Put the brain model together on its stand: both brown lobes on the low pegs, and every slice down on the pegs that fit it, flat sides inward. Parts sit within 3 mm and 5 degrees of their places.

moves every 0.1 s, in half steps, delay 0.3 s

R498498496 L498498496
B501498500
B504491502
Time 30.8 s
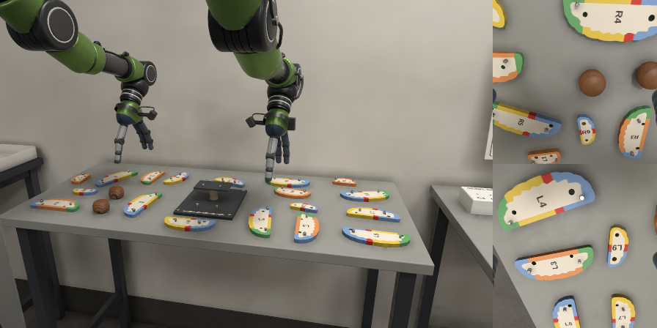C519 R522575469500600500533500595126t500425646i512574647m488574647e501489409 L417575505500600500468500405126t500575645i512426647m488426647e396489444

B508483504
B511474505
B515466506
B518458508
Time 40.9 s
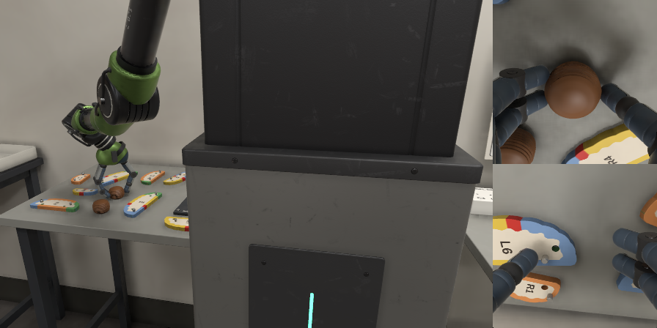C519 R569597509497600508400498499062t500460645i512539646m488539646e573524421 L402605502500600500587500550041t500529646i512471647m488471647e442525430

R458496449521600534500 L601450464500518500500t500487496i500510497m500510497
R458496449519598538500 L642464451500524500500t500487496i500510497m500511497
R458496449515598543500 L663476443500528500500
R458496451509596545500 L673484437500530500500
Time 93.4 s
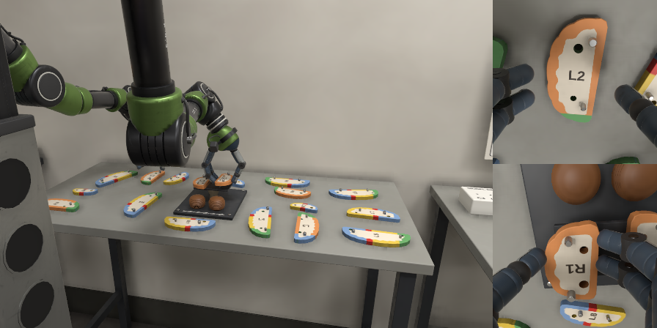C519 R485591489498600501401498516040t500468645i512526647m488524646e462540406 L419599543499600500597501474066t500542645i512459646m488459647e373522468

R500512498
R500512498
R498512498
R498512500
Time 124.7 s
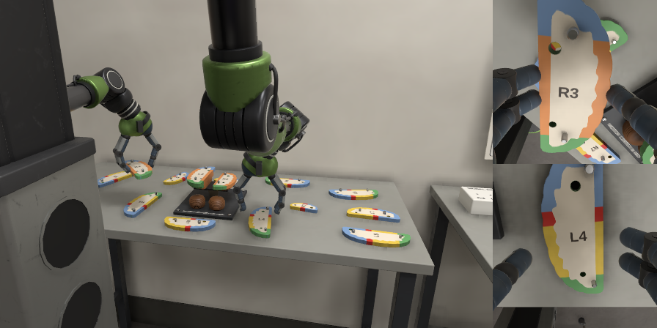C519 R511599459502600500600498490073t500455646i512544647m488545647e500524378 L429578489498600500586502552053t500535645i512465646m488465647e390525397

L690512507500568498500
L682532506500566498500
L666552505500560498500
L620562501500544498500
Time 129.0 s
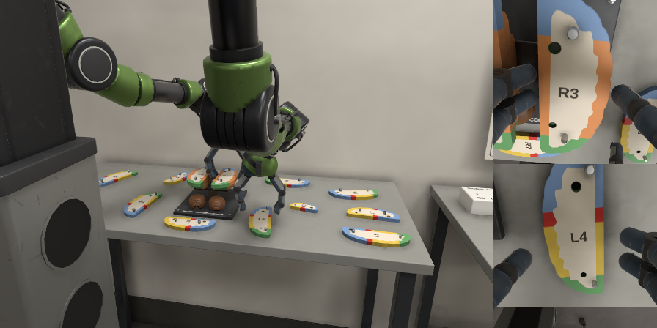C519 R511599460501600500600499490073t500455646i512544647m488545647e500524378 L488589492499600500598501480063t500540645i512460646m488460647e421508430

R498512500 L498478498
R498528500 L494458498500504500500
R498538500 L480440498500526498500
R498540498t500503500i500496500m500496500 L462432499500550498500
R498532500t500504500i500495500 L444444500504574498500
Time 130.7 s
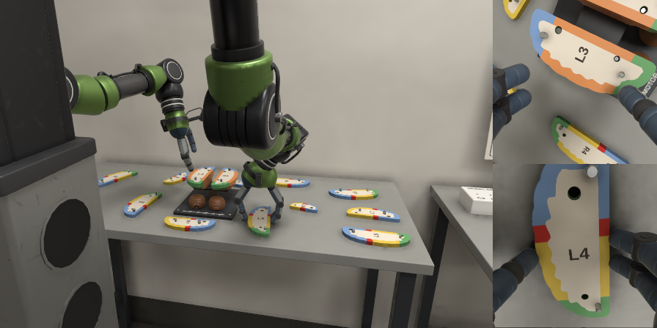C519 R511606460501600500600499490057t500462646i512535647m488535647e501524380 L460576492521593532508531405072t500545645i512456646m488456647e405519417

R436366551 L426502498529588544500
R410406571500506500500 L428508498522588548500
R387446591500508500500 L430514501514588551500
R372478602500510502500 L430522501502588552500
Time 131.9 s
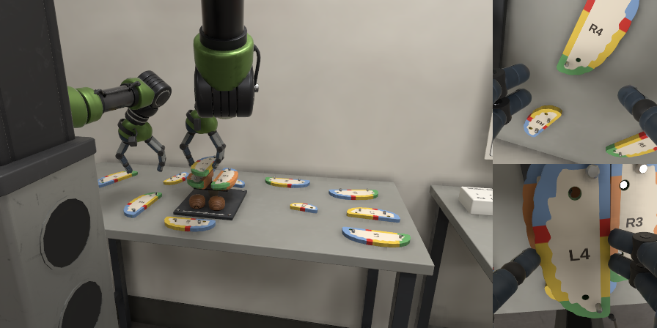C519 R470580494502600499598498480055t500463645i512535646m488535647e493517403 L427584493507599514400507499072t500545645i512456646m488456647e399522408

hold
hold
hold
hold
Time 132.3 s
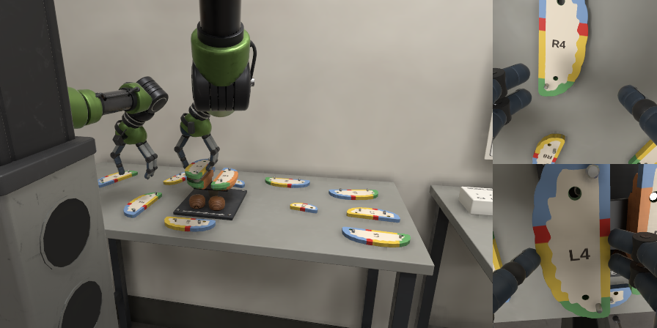C519 R467583496501600499598499480055t500463645i512535646m488535647e491515407 L421587492500600500404500527072t500545645i512456646m488456647e399522410

hold
hold
hold
R502498496 L500498496
hold
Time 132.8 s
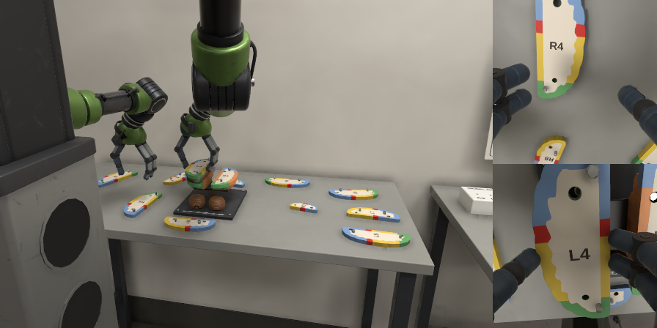C519 R467583496501600500598499480055t500463645i512535646m488535647e491515407 L421587492500600500404500528072t500545645i512456646m488456647e399522410

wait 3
R502498498500502498500
L500498498
R502498498500504498500
R500500498502502498500
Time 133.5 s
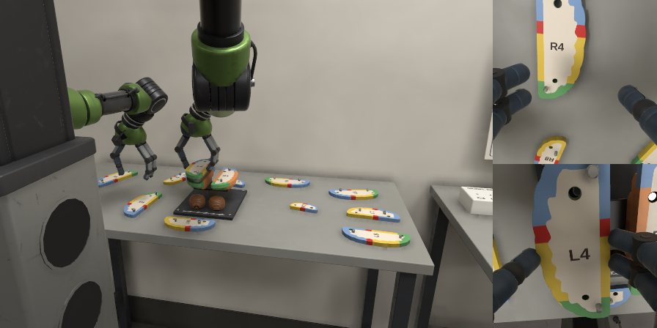C519 R467583496501600500598499480055t500463645i512535646m488535647e491515407 L421587492500600500404500528072t500545645i512456646m488456647e399522410

R500504498
R500506498
R500510498500500500500
R500510498
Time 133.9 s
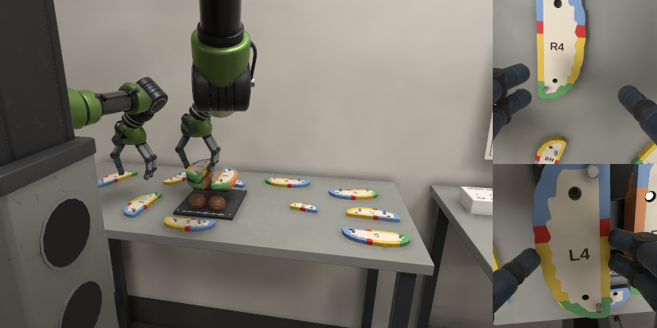C519 R467583496502600500598498478055t500463645i512535646m488535647e491515407 L421587492500600500404500528072t500545645i512456646m488456647e399522410

R498512498
R498510498
hold
R500502498
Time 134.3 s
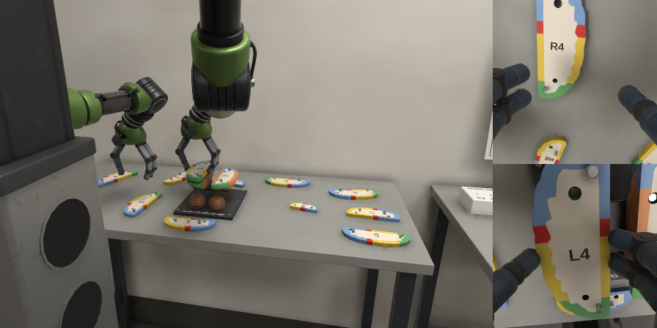C519 R467585496502600500598498478055t500463645i512535646m488535647e491515407 L421587492500600500404500528072t500545645i512456646m488456647e399522410

R500500498
hold
hold
Rt500510499i500491499m500491499
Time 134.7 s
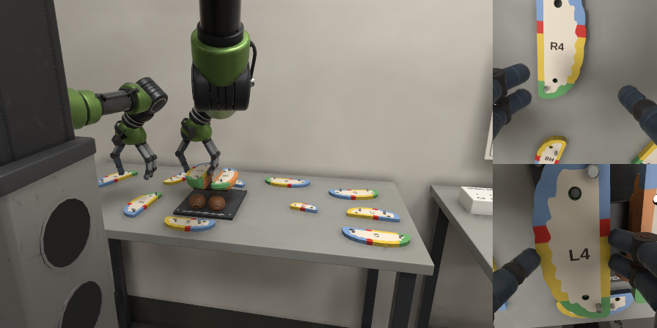C519 R467586496502600500598498478055t500463645i512535646m488535647e491515407 L421587492500600500404500528072t500545645i512456646m488456647e399522410

Rt500503500i500497500m500497500
Rt500499500i500501500m500501500
Rt500498500i500502500m500502500
Rt500497500i500503500m500503500
Rt500496500i500504500m500504500
R500498498i500505500m500505500
Rm500503500
Ri500502500
R500496498
R500492498
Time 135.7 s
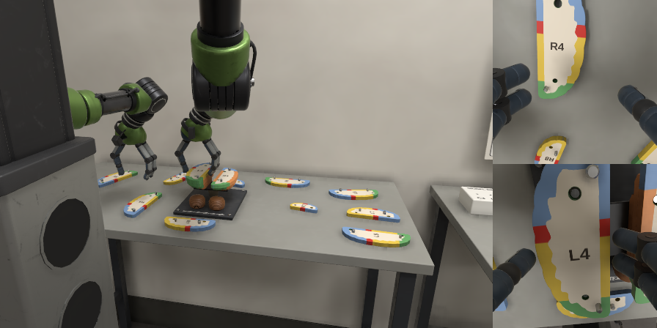C519 R467586496502600500598498478065t500458645i512539647m488540647e491514407 L421587492500600500404500528072t500545645i512456646m488456647e399522410

R500478498
R504462494500498500500
R532442480500488500500
R567432463502474500500 L502502496
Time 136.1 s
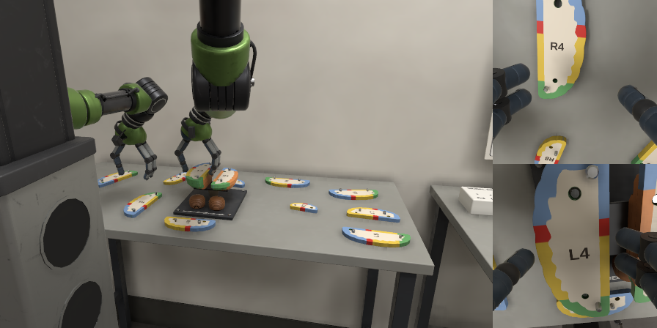C519 R467585496502600500598498478067t500457645i512541647m488541647e491514407 L421587492500600500404500528072t500545645i512456646m488456647e399522410

R605444442504460500500 L509520487
R632466428508450499500t500497500i500503500m500504500 L518542477500500498500
R647490419514444497500 L522560472
R653504416523442494500 L522564472
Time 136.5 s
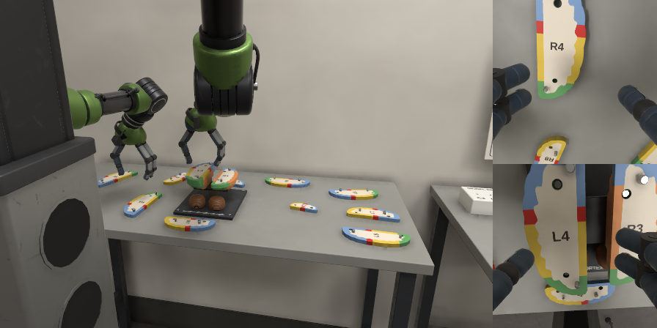C519 R473577493502600501599498486067t500457645i512541647m488541647e492516404 L421587492500600500404500528072t500545645i512456646m488456647e399522410

R653512414531440488500 L516548477
R651518414536440481500i500501500
R649526413532442474500
R647534415527444468500
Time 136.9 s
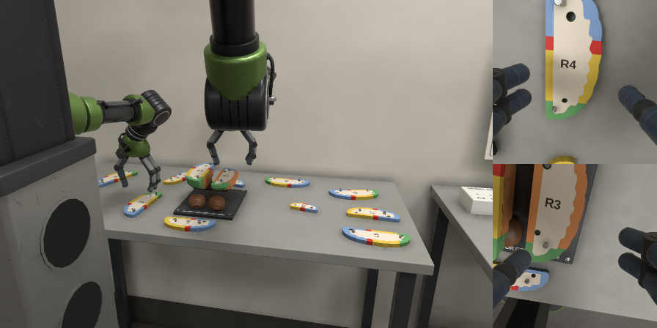C519 R496575481502599511599496515073t500454645i512544647m488544647e499520394 L424596488501600500404501528072t500545645i512456646m488456647e400522409

R647540415517446463500 L498500498
R647544417509446461500
R647544419499448462500
R647544419491448463500
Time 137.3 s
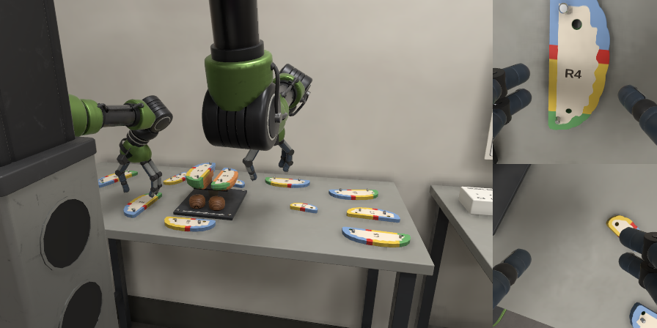C519 R520579469508595531588479543073t500454645i512544647m488545647e501524380 L425599487501600500404501528072t500545645i512456646m488456647e400522409

R647542419481448464500
R647542419474448470500
R649542421466448479500
R648540425456448493500
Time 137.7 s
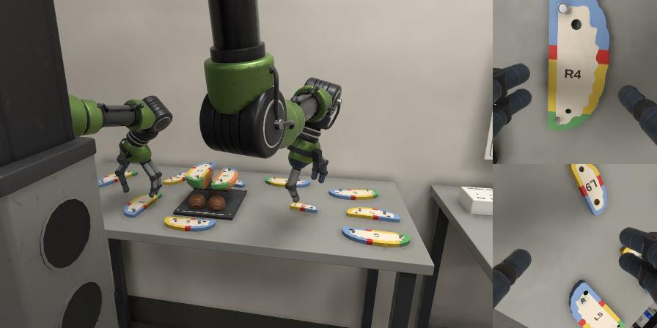C519 R541585458516592536569464562073t500454645i512544647m488545647e501525374 L425599487501600500404501528072t500545645i512456646m488456647e400522409

R634538434451452508500
R613534445448458522500
R582530458458470527500
R552526472468480524500
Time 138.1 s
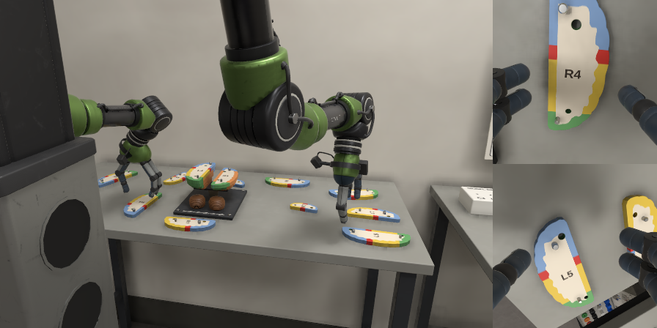C519 R567593444517596524540471587073t500454645i512544647m488545647e508523379 L425599487501600500404501528072t500545645i512456646m488456647e400522409

R527516484
hold
hold
hold
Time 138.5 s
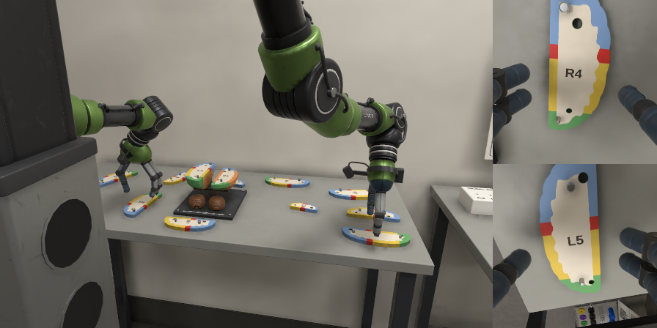C519 R580598438502600504527496596073t500454645i512544647m488545647e524516393 L425599487501600500404501528072t500545645i512456646m488456647e400522409

hold
hold
hold
hold
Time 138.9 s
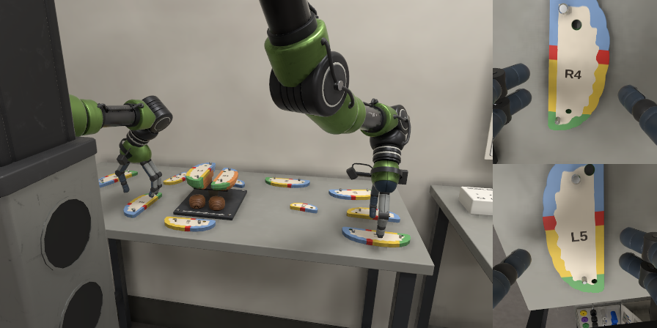C519 R581599437500600501526498596073t500454645i512544647m488545647e528514396 L425599487501600500404501528072t500545645i512456646m488456647e400522409

R496498498 L496500500
R494498498
hold
hold
L498498500
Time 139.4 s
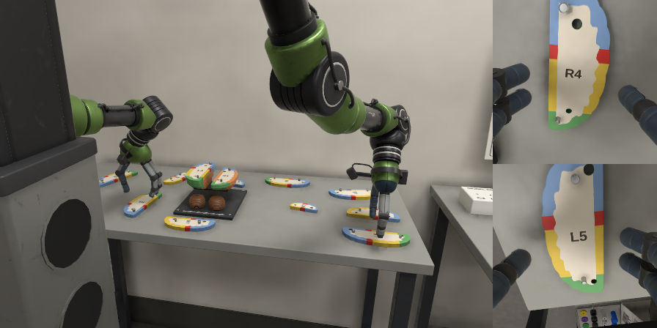C519 R581599437500600501526499596073t500454645i512544647m488545647e528514396 L425599487501600500404501528072t500545645i512456646m488456647e400522409

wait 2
L496514498
L494530498
L494540496
L496542498t500495500i500505500m500504500
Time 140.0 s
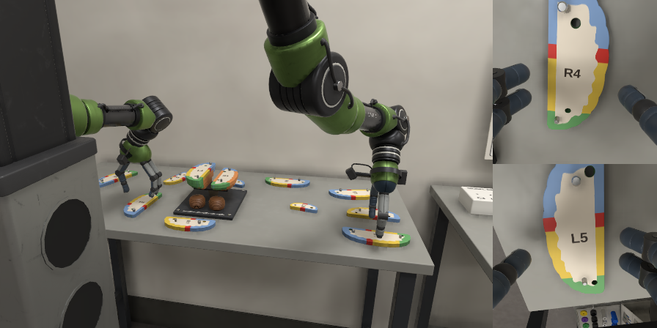C519 R581599437500600501526499596073t500454645i512544647m488545647e527514395 L425599487501600500404501528072t500545645i512456646m488456647e400522409

L496534498m500505500
L498524498t500495500i500505500m500505500
L498514498t500495500i500505500m500505500
Lt500495500i500505500m500505500
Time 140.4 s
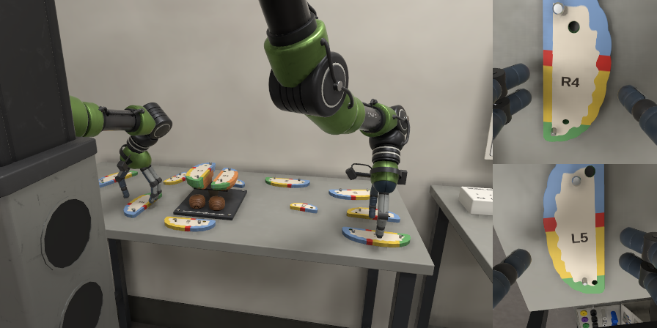C519 R581599437500600501526499596073t500454645i512544647m488545647e527514395 L424604487501600500404501528071t500544645i512456646m488457647e400522410

Lt500495500i500505500m500505500
Lt500500501i500505500m500505500
L498498498t500497500i500502500m500502500
L498494500t500492499i500505499m500505499
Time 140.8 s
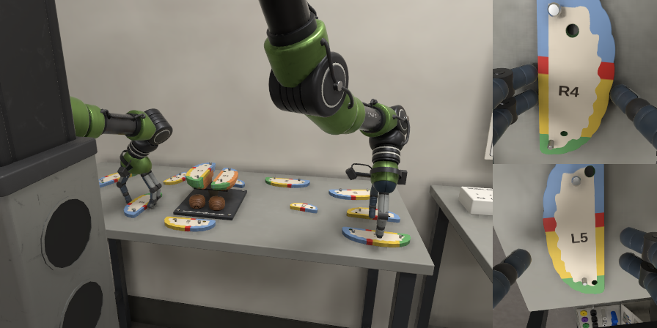C519 R581599437500600501526499596073t500454645i512544647m488545647e527514395 L424607487501600500404501528059t500538645i512462646m488462647e401521411

L498478500t500486498i500508499m500508499
L500456500502496496500t500485497i500510498m500510498
L512420497513478491500i500511498m500511498
L526392496525456484500
L541380495536436475500i500512498
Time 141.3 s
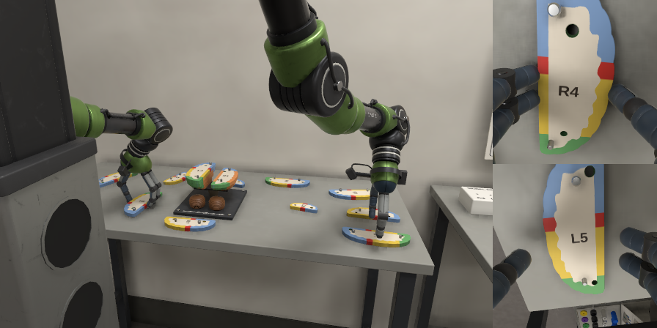C519 R581599437500600501526499596073t500454645i512544647m488545647e527514395 L424606487501600500404501528055t500536645i512464646m488464647e401521411

L550384496539424467500
L554394496537418457500
L556404498532416450500
L558426499520414447500
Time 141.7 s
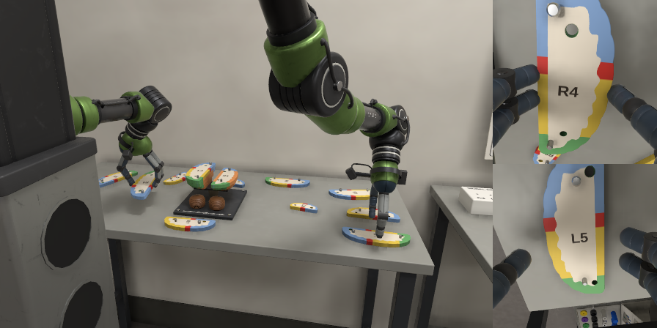C519 R581599437500600501526499596073t500454645i512544647m488545647e527514395 L429590488508598515400508505055t500536645i512464646m488464647e398523405

L560450501508414446500
L562472501496414446500
L564486503488414445500
L566492503478412446500
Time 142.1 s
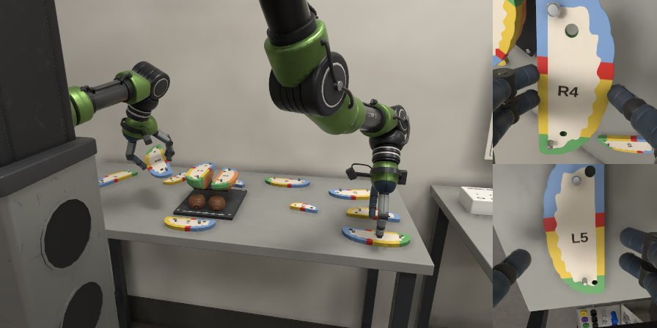C519 R581599437500600501526499596073t500454645i512544647m488545647e527514395 L439575488521590539414535464055t500536645i512464646m488464647e396524400

L566496503470412451500
L568496505461412457500
L568498505455412462500
L568498505450412472500
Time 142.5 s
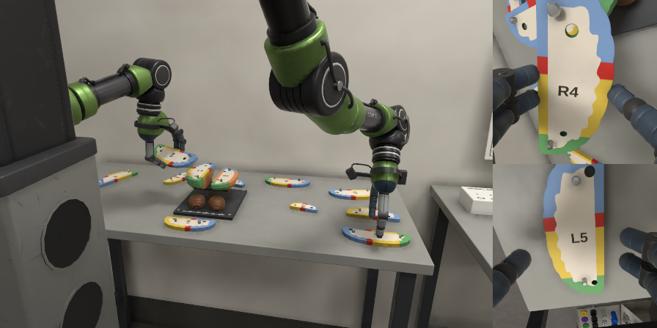C519 R581599437500600501526499596073t500454645i512544647m488545647e527514396 L448573489526586545447551432055t500536645i512464646m488464647e397524402

L566498505447412480500
L566498505447410488500
L566500505448410496500
L566500505450408502500
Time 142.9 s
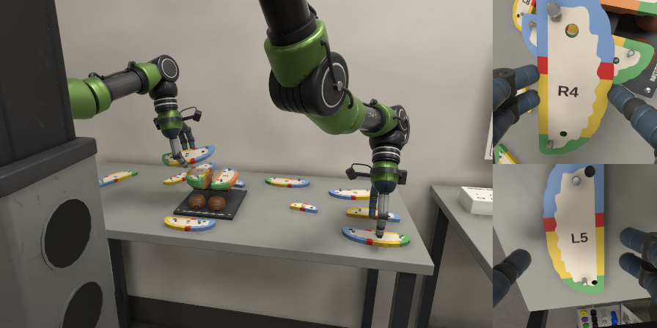C519 R581599437501600501526499596073t500454645i512544647m488545647e527514395 L461573489523591536504536407055t500536645i512464646m488464647e402521411

L568500505455406507500
L568500505461404509500
L568504503469400510500
L568516503477398506500
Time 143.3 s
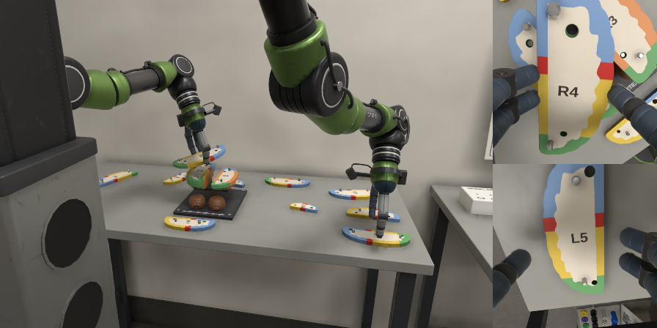C519 R581599437501600501526499596073t500454645i512544647m488545647e527514395 L472573490511598517551510414055t500536645i512464646m488464647e409516421

L566530501486402505500
L550542502492424501500
L532548500498450500500
L514538499500474500500
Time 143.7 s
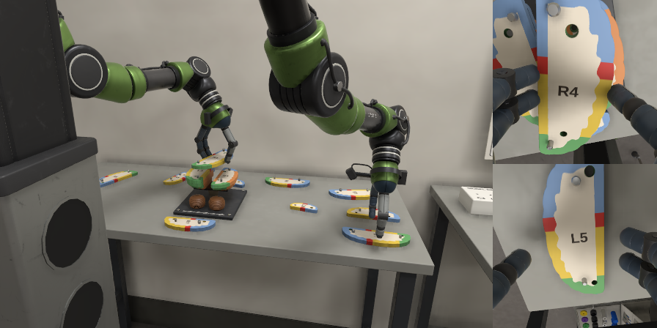C519 R581599437500600501526499596073t500454645i512544647m488545647e527514395 L483575491500600503588502453055t500536645i512464646m488464647e416511427

hold
hold
hold
hold
